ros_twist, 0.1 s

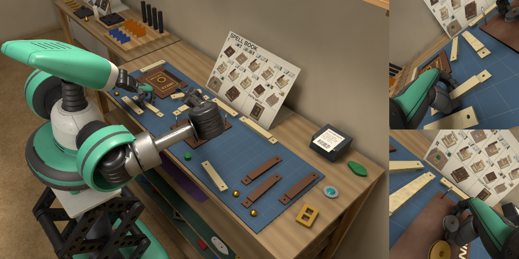R 574 -11 33, 0 1 -100, 100 1 0, 46, tips 15 16 124, 24 77 125, 6 77 125, -10 42 58, -22 41 52. L 434 256 26, 0 0 -100, -100 -10 0, 19, tips 15 -29 124, 23 -64 125, 6 -63 125, -10 -42 56, -22 -41 51. Base. Camera -193 -859 1081, 46 56 -70, 77 -63 0

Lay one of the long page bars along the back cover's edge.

right_twist: {linear: {x: 0.000, y: 0.000, z: 0.000}, angular: {x: 0.00, y: 0.00, z: 0.00}}
right_gripper: {position: 0.047}
right_thumb: {thumb_x: 0.000, thumb_y: 0.000, thumb_z: 0.000}
right_index: {index_x: 0.000, index_y: 0.000, index_z: 0.000}
right_middle: {middle_x: 0.000, middle_y: 0.009, middle_z: 0.000}
right_ring: {ring_x: 0.001, ring_y: -0.030, ring_z: 0.019}
right_little: {little_x: 0.011, little_y: -0.010, little_z: 0.015}
left_twist: {linear: {x: 0.000, y: 0.000, z: 0.000}, angular: {x: 0.00, y: 0.00, z: 0.00}}
left_gripper: {position: 0.004}
left_thumb: {thumb_x: 0.000, thumb_y: 0.000, thumb_z: 0.000}
left_index: {index_x: 0.000, index_y: 0.000, index_z: 0.000}
left_middle: {middle_x: 0.000, middle_y: 0.000, middle_z: 0.000}
left_ring: {ring_x: 0.000, ring_y: 0.000, ring_z: 0.000}
left_little: {little_x: 0.000, little_y: 0.000, little_z: 0.000}
cmd_vel: {linear: {x: 0.000, y: 0.000}, angular: {z: 0.00}}
